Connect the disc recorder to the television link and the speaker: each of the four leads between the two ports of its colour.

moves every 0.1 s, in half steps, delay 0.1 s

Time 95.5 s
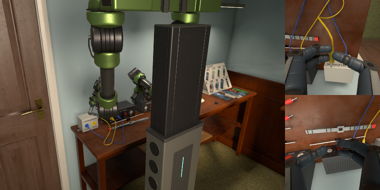C521 R498660625487599500420489441021t500481630i512519631m488518631e545618550 L431668581511599503416511447001t500508626i512491630m488489631e460614502

R566480523506504501500 L477602547497494492500
R561480521 L482600529
R553482518504502502500 L486586516
R546484514504502502500 L493566506
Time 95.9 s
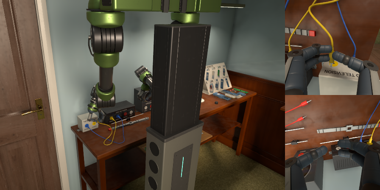C521 R508657629486599503419490442021t500481630i512519631m488518631e548618547 L427685589517599501419514443001t500508626i512491630m488489631e455607516

R534488511 L497544501
R520492505
hold
hold
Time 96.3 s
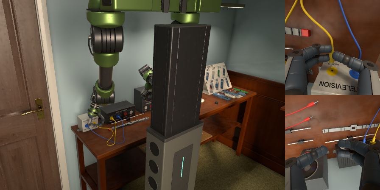C521 R514655631486599504419490442021t500481630i512519631m488518631e550619546 L427692590516599501419514443001t500508626i512491630m488489631e453604521

R501498498
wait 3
L499500497
L496502498
hold
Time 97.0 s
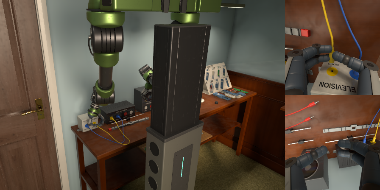C521 R514655631486599504419491442021t500481630i512519631m488518631e550619546 L427692590516599501419514443001t500508626i512491630m488489631e453604521

L496502498
L496500500
L494500504
L492498507
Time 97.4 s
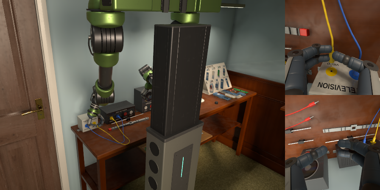C521 R514655631486599504419491442021t500481630i512519631m488518631e550619546 L426693590516599501419514443001t500508626i512491630m488489631e453604521

L491498509
L491498509
L491498509
L492498507501500503500
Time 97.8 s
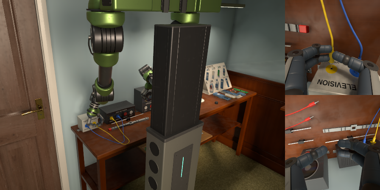C521 R514655631486599504419491442021t500481630i512519631m488518631e550619546 L425693592516599501419514443001t500508626i512491630m488489631e452602524

L491496509503500503500
L493498506
L496498505504500502500
hold
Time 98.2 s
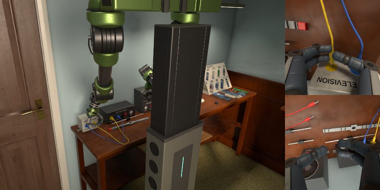C521 R514655631486599504419491442021t500481630i512519631m488518631e550619546 L424693593515599502419514443001t500508626i512491630m488489631e451600525

hold
hold
L492496507505500504500
L488496512510500507500
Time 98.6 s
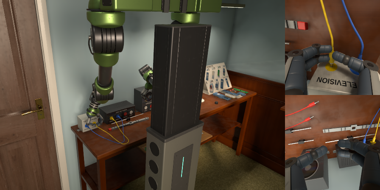C521 R514655631486599504419491442021t500481630i512519631m488518631e550619546 L424693593515599503419514443001t500508626i512491630m488489631e451601525

L482496520515502511500
L480494524518504515500
L475490530518506513500
L472488538
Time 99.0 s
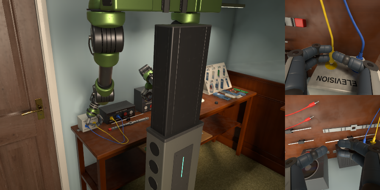C521 R514655631486599504419491442021t500481630i512519631m488518631e550619546 L422694594510599508418513445001t500508626i512491630m488488631e453603522

L471488540510502507500
hold
hold
L478492529
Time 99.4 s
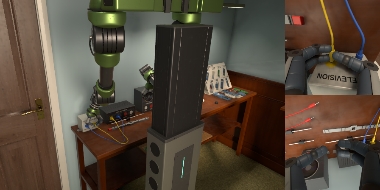C521 R515654630485599504419491442021t500481630i512519631m488518631e550619546 L422693595507599512416512447001t500508626i512490630m488489631e453604521

L489498515
L498500504
L499500502
L499500502
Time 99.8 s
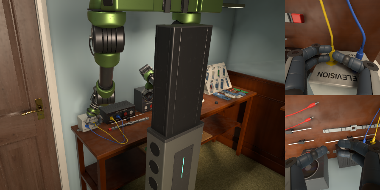C521 R514655631486599504419491442021t500481630i512519631m488518631e550619546 L421693595506599513416512447001t500508626i512490630m488489631e453604520

hold
hold
hold
hold
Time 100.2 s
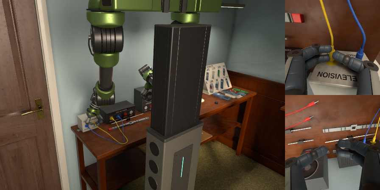C521 R514655631486599504419491442021t500481630i512519631m488518631e549619547 L421693595506599514416513447001t500508626i512490630m488489631e454605519

L500500500t500481485i500517488m500520487
Lt500492494i500508494m500510493
L503498499t500505501i500496499m500498498
Lt500511504i500492501m500493500
L502496496t500512504i500490501m500492500
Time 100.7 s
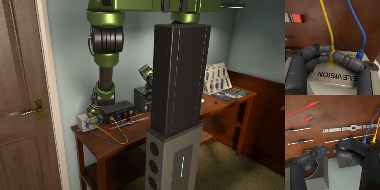C521 R514655631486599504419491442021t500481630i512519631m488518631e550619546 L421693595506599514416513447002t500509626i512490629m488489630e454605519

Lt500511504m500493501
L502494496t500503501i500497501m500497501
R500498496 L502490496
R492498490504490500500 L501480498500502500500i500501500m500501500
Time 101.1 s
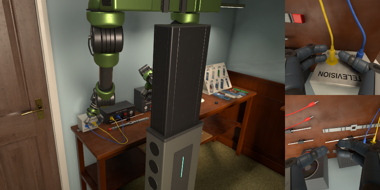C521 R514655631486599504419491442021t500481630i512519631m488518631e550619546 L422692595506599514416513447023t500521630i512481631m488481631e454606518

R479498484506478501500 L501470498
R467498476508466501500 L504454486501494498500
R459498470510458502500 L507440470502482496500
R452496465512452503500 L507430446508462493500
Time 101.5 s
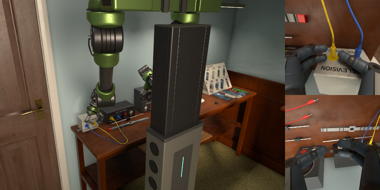C521 R511655630485599505425492435021t500481630i512519631m488518631e551619544 L422688595506599514416513447021t500520630i512482631m488482631e455607516

R448496461513446501500 L503424431514444489500
R443496461514444502500 L493430424520430485500
R444496459514444502500 L483440426524420485500
R445498462514446502500 L474454431527416484500
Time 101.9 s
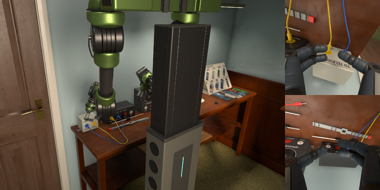C521 R503654624483598507447497415021t500481630i512519631m488518631e554619539 L422677586506597522434521428021t500520630i512482631m488482631e456613504

R447498463514446502500 L468462435529416485500
R449498463514448502500 L465468438529416485500
R449496462514448504500 L464472440529416485500
R451496462515450505500 L461476441527416484500
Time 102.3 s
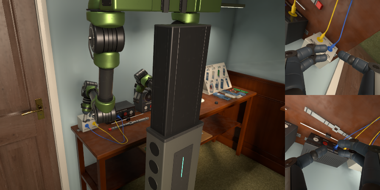C521 R494654618480598509475504403021t500481630i512519631m488518631e558619535 L417670576500592540476538411021t500520630i512482631m488482631e458616491

R452496461515450505500 L461476441526416486500
R451496462516452503500 L461476441524414485500
R451496462516452503500 L461476441524414482500
R451496462516452503500 L460474442520414480500
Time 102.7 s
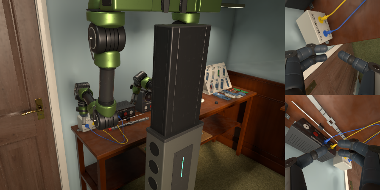C521 R485654612475596511503512401021t500481630i512519631m488518631e562618532 L410666567486585550522552417021t500520630i512482631m488482631e461618481

R452496461516450503500 L460474442518414480500
R454496461518452504500 L460472442516414479500
R454496461518452504500 L461470441515414476500
R452496461520452505500 L461468441513414475500
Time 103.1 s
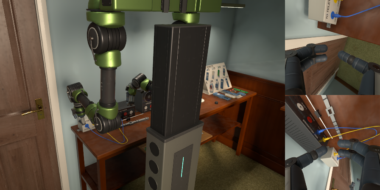C521 R477653607471595513530521407021t500481630i512519631m488518631e565618531 L403661557471583549563554445021t500520630i512482631m488482631e464619475

R454496461518454504500 L463468441513414475500
R457498463518458504500 L465470447511422476500
R464498468516464503500 L469474453510432478500
R472498474514472504500 L477480463508446482500
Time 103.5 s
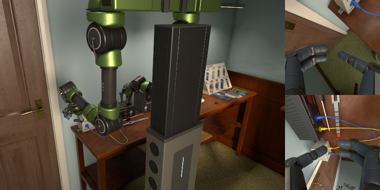C521 R469653601466593515552531421021t500481630i512519631m488518631e568617530 L396656548462584538587546486021t500520630i512482631m488482631e465619473

R480498480510480502500 L485484471506460487500
R488498488505488502500 L490490482503474493500
L496494489
hold
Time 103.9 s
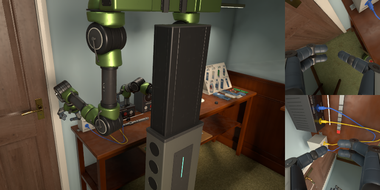C521 R465653597463592516562537430021t500481630i512519631m488518631e569617530 L392654543460586531592538511021t500520630i512482631m488482631e465619473

hold
hold
B500499500
B500495500
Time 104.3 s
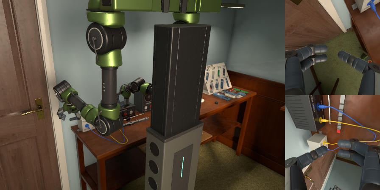C521 R464653597463591516562537431021t500481630i512519631m488518631e569617530 L392654542460586530592538513021t500520630i512482631m488482631e466619472

B501486500
B501475500
B501465500
B502457499
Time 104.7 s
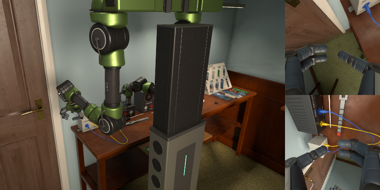C521 R469652601463592516562537431021t500481630i512519631m488518631e573617534 L397654547460586531592537513021t500520630i512482631m488482631e470619476

B502450499
B502444499
B503439500
B503437500
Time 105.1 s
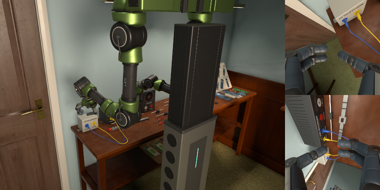C521 R488653617463591516562537431021t500481630i512519631m488518631e590617548 L416654563460586531592538513021t500520630i512482631m488482631e486619490

B503436499
B502436499
B502438500
B502442500
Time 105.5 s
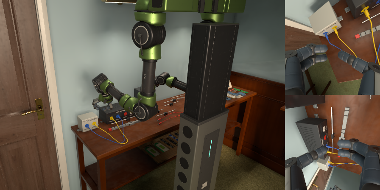C521 R510653636463591516562537431021t500481630i512519631m488518631e611617566 L437654581460586531592538513021t500520630i512482631m488482631e508619509

B503448499
B502455499
B501462499
B501471500
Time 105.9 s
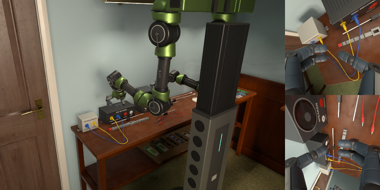C521 R527653651462591516562537431021t500481630i512519631m488518631e629617582 L455653596460586530592538512021t500520630i512482631m488482631e526619524

B501481500
B501491500
hold
hold
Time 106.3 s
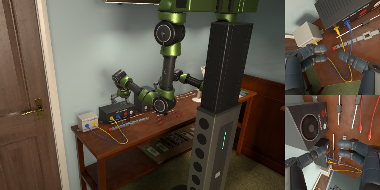C521 R533653655462591516562537431021t500481630i512519631m488518631e636617588 L460653601460586531592538512021t500520630i512482631m488482631e533619530

hold
hold
hold
R510514493498498495500 L511502490499496497500
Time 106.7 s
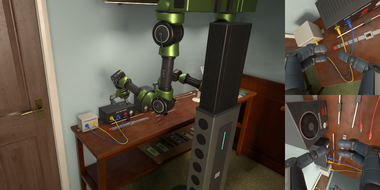C521 R532653655463591516562537431021t500481630i512519631m488518631e636617587 L459654600460586531592538512021t500520630i512482631m488482631e532619530

R513530482495494487500 L516508474500492496500
R518552466493490477500 L523518453499488493500
R520568456492486470500 L531524437498482490500
R526590448491482463500 L537528423497478488500
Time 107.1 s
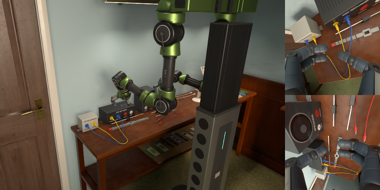C521 R534658652470595512567530432021t500481630i512519631m488518631e636617588 L462655596461588528592535516021t500520630i512482631m488482631e535619528

R530604443490480460500 L544530419498476486500
R529618450488482464500 L542528422497476488500
R524624458490486469500 L539526430497478488500
R516620474 L531520446497484492500
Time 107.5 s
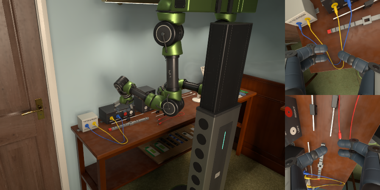C521 R538676643489599504578511438021t500481630i512519631m488518631e635617590 L468660583465591522592529528021t500520630i512482631m488482631e544618523

R508608486496496489500 L522514462498488495500
R505588494 L514510474
R502566496 L510506483499496497500
R501538498
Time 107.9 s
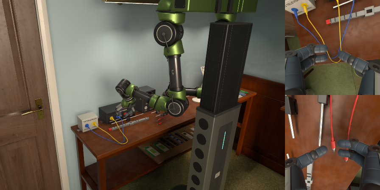C521 R540693641496600502580504440021t500481630i512519631m488518631e632618592 L472663577466592519590526534021t500520630i512482631m488482631e551617521

R501518498
hold
hold
R503500499
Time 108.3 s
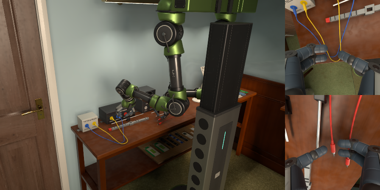C521 R540697640496600502580504440021t500481630i512519631m488518631e631618592 L472663576467592519590526534021t500520630i512482631m488482631e551617520

hold
R501502498
R499506497502498501500
R497508497
R497512497
R497510497
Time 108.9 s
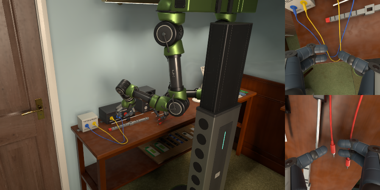C521 R540698640496600502580505441021t500481630i512519631m488518631e631618593 L472663576467592519590526534021t500520630i512482631m488482631e551617520

R497508497
R499506497
R503506497
R507508494
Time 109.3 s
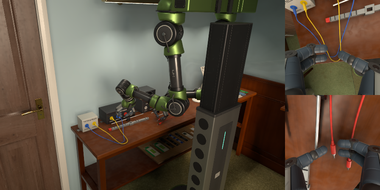C521 R539699640496600502580505441021t500481630i512519631m488518631e630618593 L472663576467592519590526534021t500520630i512482631m488482631e551617520

R510508493
R508508493
R508508493
R508508493
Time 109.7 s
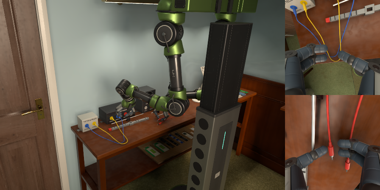C521 R540701639496600502580505441021t500481630i512519631m488518631e631618593 L472663576467592519590526534021t500520630i512482631m488482631e551617520

R510508493
R509508495
R508508497
R505510498
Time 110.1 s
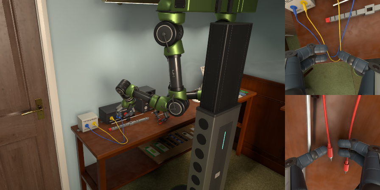C521 R541702638496600502580505441021t500481630i512519631m488518631e631618592 L472663576467592519590526534021t500520630i512482631m488482631e551617520

R503512499
R501498498
Ri500499500
hold
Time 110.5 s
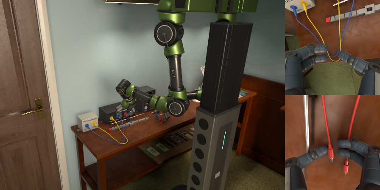C521 R541702638496600502580505441020t500481629i512518630m488518630e631618592 L472663576467592519590526534021t500520630i512482631m488482631e551617520

hold
hold
hold
hold
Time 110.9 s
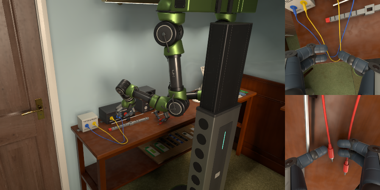C521 R541702638496600502580505441020t500481630i512518630m488518630e632618592 L472663576467592519590526534021t500520630i512482631m488482631e551617520

hold
Rt500501500
Rt500505500i500495500m500495500
R503500499
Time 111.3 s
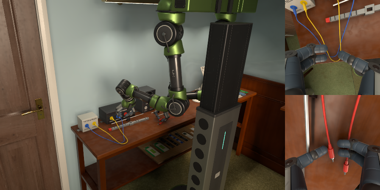C521 R541702638496600502580505441019t500481630i512518630m488518630e632618592 L472663576467592519590526534021t500520630i512482631m488482631e551617520

Rt500505500m500495500
Rt500505500i500495500m500495500
R501500498t500505500i500495500m500495500
Rt500500499i500495500m500501500
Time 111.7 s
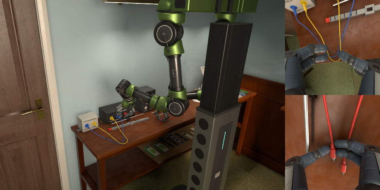C521 R541702638496600502580505441008t500487630i512512630m488513631e632618592 L472663576467592519590526534021t500520630i512482631m488482631e551617520

Rt500499500i500495500m500501500
Rt500507495i500496497m500494497
Rt500518488i500489493m500486493
Rt500525479i500483487m500479487
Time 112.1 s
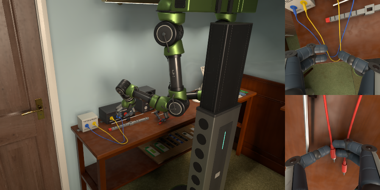C521 R541702638496600502580505441005t500488629i512509630m488512630e632618592 L472663576467592519590526534021t500520630i512482631m488482631e551617520

Rt500524479i500482487m500479486
Rt500522481
Rt500519485i500483489m500480488
Rt500519484i500483488m500480487
